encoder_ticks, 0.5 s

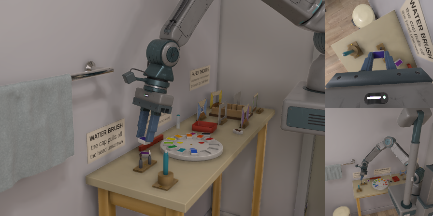R joints -26 52 26 95 -33 25 1, 480 429 100, 11 23 -97, 92 -39 1, 30. Torso joints 491. Base. Camera 32 1188 402, 45 -86 -25, -88 -47 1
1758,2638,2339,3134,1674,2335,2059,30,491,0,0,2048

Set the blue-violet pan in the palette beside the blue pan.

1758,2509,2252,3406,1661,2156,2135,27,491,0,0,2048
